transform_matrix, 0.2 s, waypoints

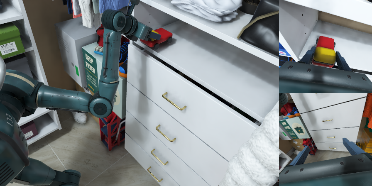R 425 -58 731, 43 86 -26, 89 -45 0, 110. L 523 458 1106, 62 62 -48, 71 -70 1, 66. Camera 481 -312 1508, 2 72 -69, 100 4 7
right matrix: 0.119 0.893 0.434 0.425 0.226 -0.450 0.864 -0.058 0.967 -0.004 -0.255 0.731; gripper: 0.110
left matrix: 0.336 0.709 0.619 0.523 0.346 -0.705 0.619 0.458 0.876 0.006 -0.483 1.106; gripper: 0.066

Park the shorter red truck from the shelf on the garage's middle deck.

right matrix: 0.118 0.893 0.434 0.425 0.226 -0.450 0.864 -0.058 0.967 -0.004 -0.255 0.731
left matrix: 0.315 0.725 0.613 0.488 0.299 -0.689 0.661 0.425 0.901 -0.025 -0.434 1.104; gripper: 0.055
